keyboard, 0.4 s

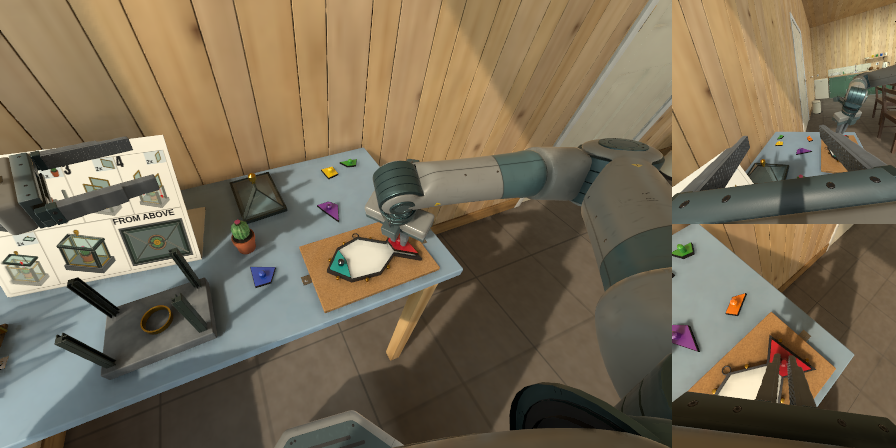R 157 546 436, 22 92 33, 83 0 -55, 14. L -334 287 389, 75 14 65, 66 1 -75, 128. Camera 599, 0 75 66, 100 0 0

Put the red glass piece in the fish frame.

R> f2 x14
